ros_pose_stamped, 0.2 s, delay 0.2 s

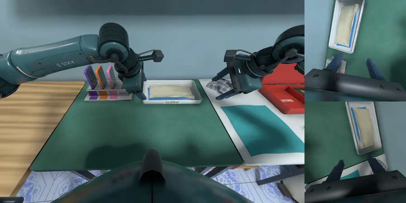R 452 -254 175, 41 24 -88, 91 -1 42, 70. L 452 34 174, 40 -23 -89, -91 -1 -41, 70. Base. Head 0 45. Camera 111 0 441, 71 0 -71, 0 -100 0
right_pose: {position: {x: 0.4516, y: -0.2537, z: 0.1746}, orientation: {x: 0.669, y: 0.701, z: 0.237, w: 0.066}}
right_gripper: {position: 0.0699}
left_pose: {position: {x: 0.4522, y: 0.0342, z: 0.1737}, orientation: {x: -0.673, y: 0.700, z: -0.229, w: 0.069}}
left_gripper: {position: 0.0703}
base: {forward: 0.0000, left: 0.0000, turn_left: 0.000}
head: {pan: 0.000, tilt: 0.785}

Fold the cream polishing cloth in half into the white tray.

right_pose: {position: {x: 0.4494, y: -0.2554, z: 0.1778}, orientation: {x: 0.670, y: 0.703, z: 0.232, w: 0.060}}
left_pose: {position: {x: 0.4498, y: 0.0353, z: 0.1765}, orientation: {x: -0.674, y: 0.701, z: -0.225, w: 0.066}}
base: {forward: -0.0002, left: 0.0000, turn_left: 0.000}
